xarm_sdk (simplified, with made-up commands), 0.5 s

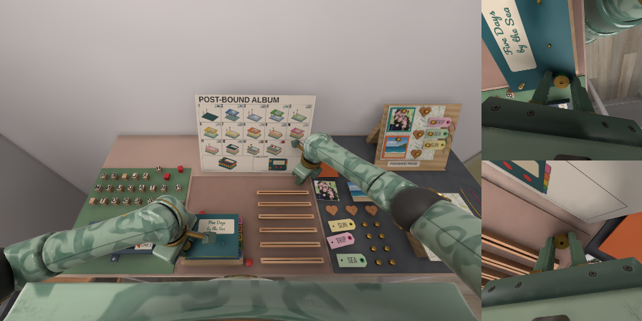R 495 -235 800, -1 0 -100, 67 -74 0, 24. L 237 152 888, -1 1 -100, -92 39 1, 33. Base. Head 0 54. Camera 107 0 1472, 58 0 -81, 0 -100 0
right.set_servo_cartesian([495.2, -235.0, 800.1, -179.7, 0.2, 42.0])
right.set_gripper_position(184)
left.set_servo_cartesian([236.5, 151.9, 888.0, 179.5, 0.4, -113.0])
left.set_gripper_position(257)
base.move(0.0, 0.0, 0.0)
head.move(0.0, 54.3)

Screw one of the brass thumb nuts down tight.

right.set_servo_cartesian([495.3, -235.2, 800.0, -179.8, 0.2, 41.9])
right.set_gripper_position(0)
left.set_servo_cartesian([236.5, 150.8, 888.1, 180.2, 0.5, -49.8])
head.move(0.1, 54.3)
